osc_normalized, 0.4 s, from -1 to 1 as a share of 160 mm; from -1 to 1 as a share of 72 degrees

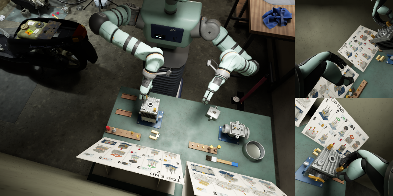R 540 -19 206, -1 0 -100, 96 -29 -1, 21, tips 13 23 105, 20 56 105, 5 55 105. L 508 259 242, 41 -13 -90, -86 26 -43, 37, tips 12 -14 105, 17 -64 105, 4 -64 106. Base. Camera 933 93 969, -45 -12 -89, -24 97 -1

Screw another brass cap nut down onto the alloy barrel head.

[-0.001, 0.002, 0.002, 0.004, -0.002, 0.660, 0.55, 0.000, 0.014, -0.003, 0.000, -0.013, 0.000, 0.000, 0.000, 0.000, 0.001, 0.003, -0.001, 0.000, 0.000, 0.000, 0.08, 0.000, 0.000, 0.000, 0.000, 0.000, 0.000, 0.000, 0.000, 0.000, 0.000, 0.000, 0.000]
